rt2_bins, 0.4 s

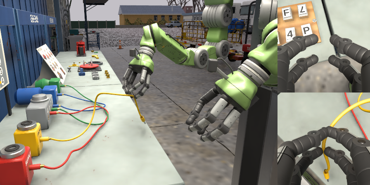R 577 111 183, 42 44 -80, 71 -70 -1, 0, tips 18 1 144, 18 9 148, -18 7 148, -18 -9 148. L 494 480 199, 62 -16 -77, -25 -97 0, 16, tips 18 16 147, 18 -16 147, -18 -16 147, -18 16 146. Base. Camera 729 932 427, -20 -94 -28, -98 21 -1

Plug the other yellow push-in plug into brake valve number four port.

0 143 122 114 133 123 181 255 128 128 128 128 128 128 128 128 128 128 128 128 128 128 128 128 128 128 222 128 128 128 128 128 128 128 128 128 128 128 128 128 128 128
